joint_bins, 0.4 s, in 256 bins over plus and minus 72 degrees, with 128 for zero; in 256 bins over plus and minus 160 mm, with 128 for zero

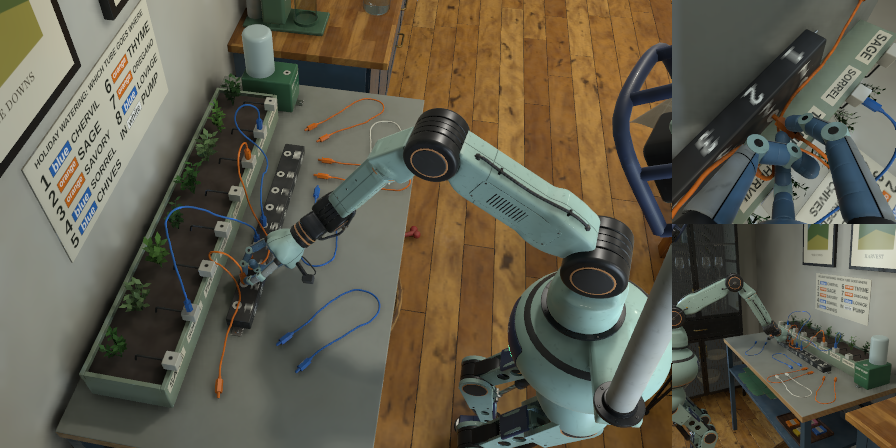R joints 12 49 93 114 42 -147, 679 -2 876, 71 45 -53, 45 28 85, 17, tips 0 27 105, 12 3 145, -10 4 145. Torso joints 275. Base. Camera 342 780 2072, 11 -63 -77, -99 -17 1

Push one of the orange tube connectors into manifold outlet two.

128 129 128 129 128 127 5 128 128 128 128 128 128 128 128 128 128 128 128 128
